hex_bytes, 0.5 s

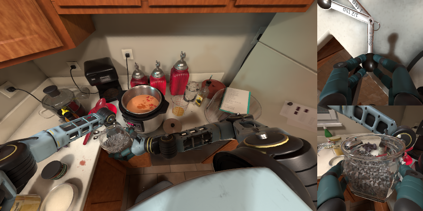R -170 469 180, -94 31 16, 17 0 99, 104, tips 18 -58 132, 19 62 131, -19 59 131, -19 -56 131. L -263 648 294, -3 100 -3, 56 4 83, 13, tips 19 14 130, 19 -15 131, -19 -16 131, -19 15 131. Base. Head -25 49. Camera 678, 0 76 65, 100 0 0

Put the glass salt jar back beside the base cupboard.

8008008008008008003358008008008008008008008008008008008008017FB800800800800A5A7FC93184A80066986180067587080097E865800800800800800
